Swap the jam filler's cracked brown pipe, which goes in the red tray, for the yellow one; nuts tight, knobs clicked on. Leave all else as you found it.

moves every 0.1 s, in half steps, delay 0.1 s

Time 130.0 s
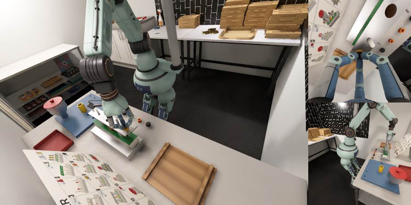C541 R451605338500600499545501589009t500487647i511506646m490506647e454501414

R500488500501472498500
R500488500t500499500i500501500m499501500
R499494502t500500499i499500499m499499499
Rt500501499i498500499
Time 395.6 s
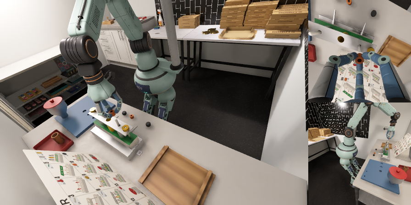C541 R441591345500600500570500429016t500485646i513508646m485509646e451496425

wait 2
R500502500
R500508500
R500510500
R499510502
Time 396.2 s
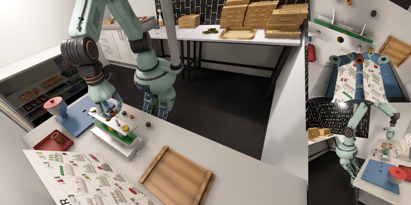C541 R441592345500600500570500429016t500485646i513508646m485509646e451497424

R499510502
R500512500
R500512500
R500512500
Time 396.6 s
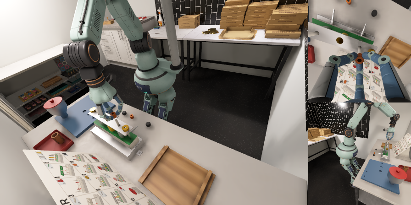C541 R441595345500600500570500429016t500485646i513508646m485509646e451497424

R502512501
R502512501
R500512500
R498512499
